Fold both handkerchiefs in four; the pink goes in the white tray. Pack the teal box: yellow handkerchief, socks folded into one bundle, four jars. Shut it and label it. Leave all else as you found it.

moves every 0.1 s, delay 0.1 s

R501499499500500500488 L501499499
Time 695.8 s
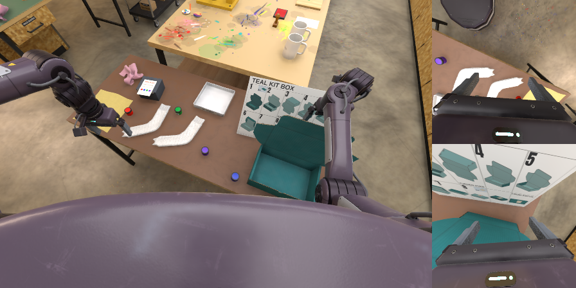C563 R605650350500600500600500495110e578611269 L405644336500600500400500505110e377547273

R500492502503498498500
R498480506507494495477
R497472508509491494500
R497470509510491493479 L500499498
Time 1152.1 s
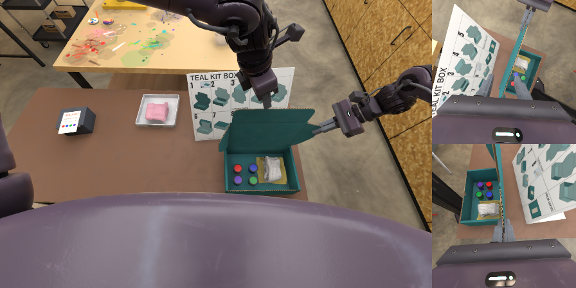C563 R588635331435576499498500600002e627551261 L536594336535593508521500402046e442507306

L517503510500508501500
L517505510500507501500
L517505509500508500500
L517504509501508500500
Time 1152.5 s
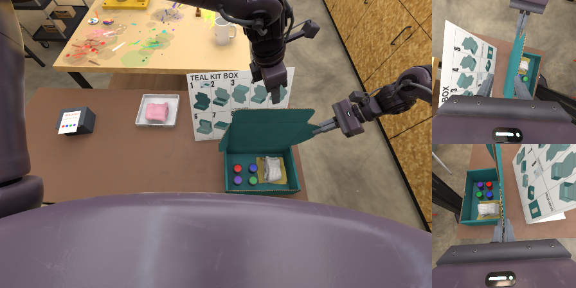C563 R588635331435576499498500600002e627551261 L544597340535594502508500400046e452510307

L515503509501506500500
L509502505500504500500
hold
hold
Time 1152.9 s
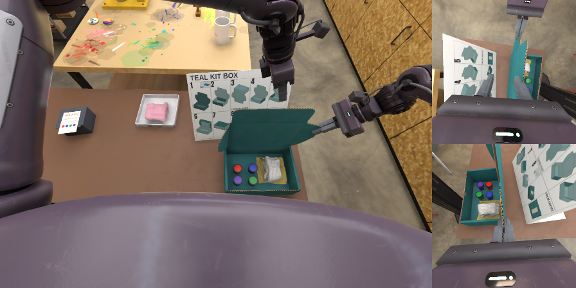C563 R587635331435576499498500600002e626551261 L549598343534594500501500400046e458511307

hold
hold
hold
L499508496
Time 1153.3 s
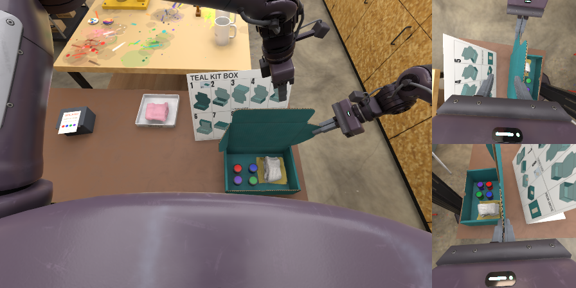C563 R588635331435576499498500600002e627551261 L549598343535594500501500400046e458511307

L499516493
L499516491
L499511490
L498505488
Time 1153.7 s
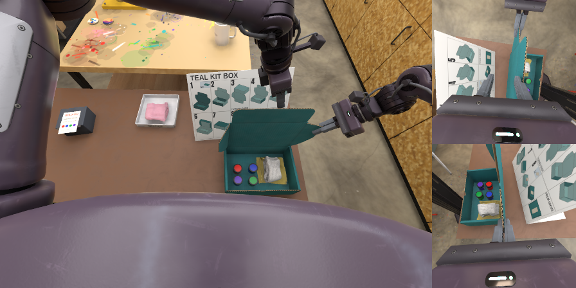C563 R588635331435576499498500600002e627551261 L549604340534594500501500400046e458514308

L498502486e502497498
L499502484e502497498
L499504483e502501500
L499507484e502504502
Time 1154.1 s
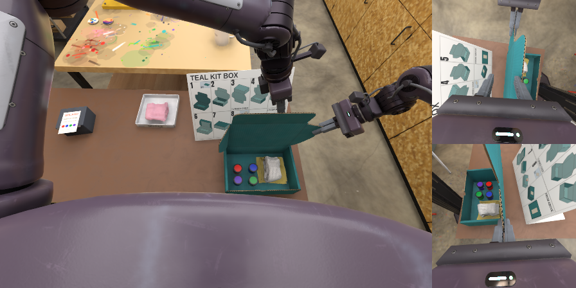C563 R587635331435576499497498600003e627551261 L549605335535594501502500400045e457512308

L499510486
L499512487
L499513488
L499514488500500501500
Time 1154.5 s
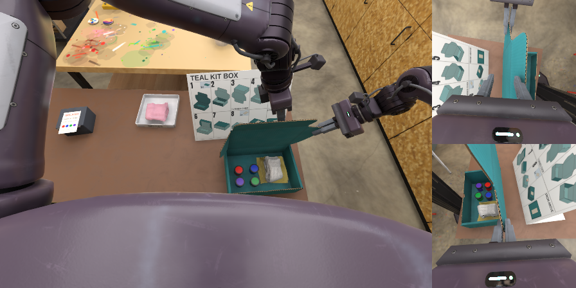C563 R587635331435576499497498600005e627551261 L549609330535594501502500400045e457514308

L498515489
L498511492
L498507495
hold
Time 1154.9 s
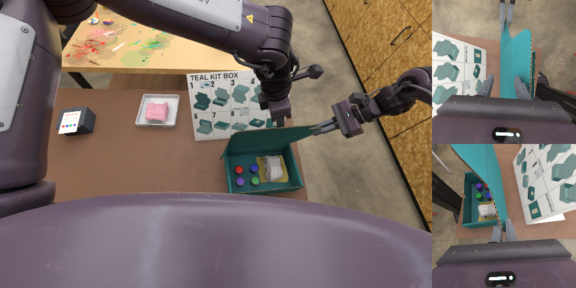C563 R587636331435576499497498600007e627551261 L550612328535594501502500400045e457515309

hold
L498496504
L498488511
R500498499498501499500 L500483515
L503482517
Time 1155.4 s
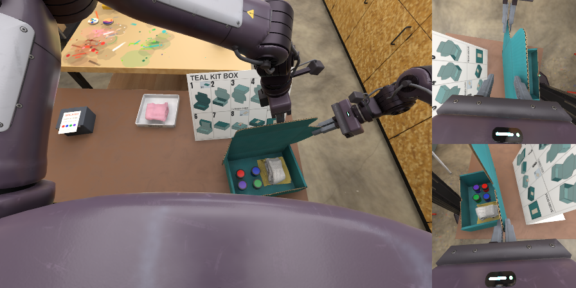C563 R587635331435576499497499600003e627551261 L549609332534594501502500400045e458514308

L509484519
L515488519
L519493513
L518497505
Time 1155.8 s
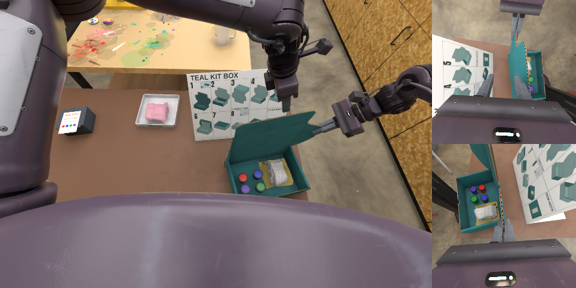C563 R588635331436577499498500600002e627551261 L555603340534594500502500400046e465515306

L510499500
hold
hold
L498499499
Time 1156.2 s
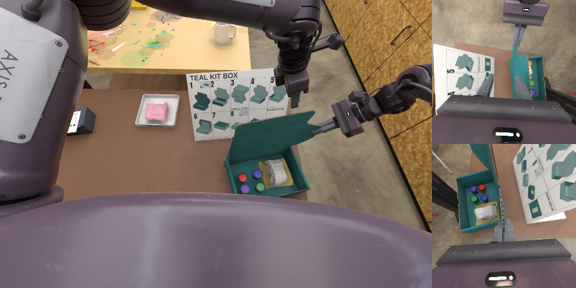C563 R587635331436577498498500600002e626551261 L559603341534594501502500400046e467515306

L498498498500500500494
L494488494
L488479489501500499493
L480483485501498497500
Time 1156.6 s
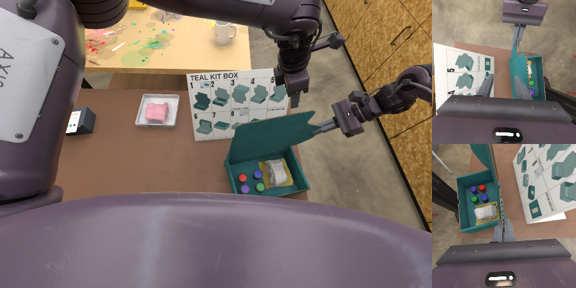C563 R587635331436577498498500600002e626551261 L557600339534594501502500400046e463512305

L474493482501496495500
L473498481501495494500
L473498481501494494496
L474499481501494495500
